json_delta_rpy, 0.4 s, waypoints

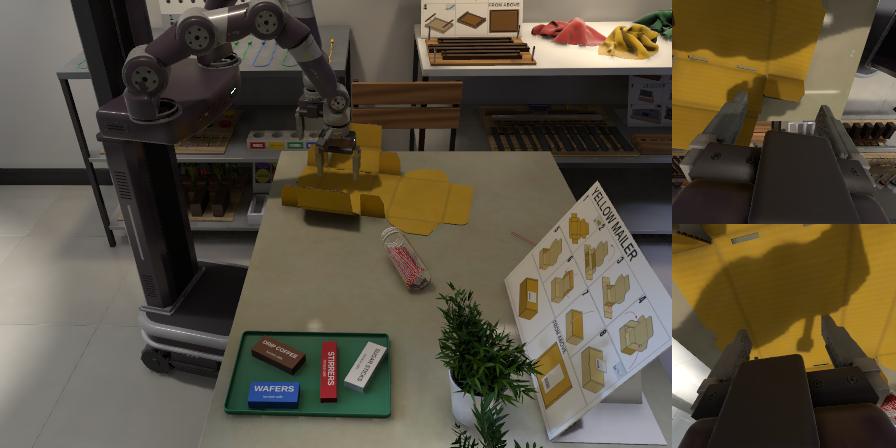R 479 5 803, 0 0 -100, 100 0 0, 94. L 385 122 849, -1 0 -100, -100 -2 1, 92. Base. Camera 890 -1396 1628, -24 79 -57, 96 27 -3

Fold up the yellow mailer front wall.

{"right": {"position": {"x": 2.5, "y": -1.4, "z": -6.0}}, "left": {"position": {"x": 0.5, "y": -1.9, "z": -8.0}}, "base": {"forward": 0.0, "left": 0.2, "turn_left": 0.0}}
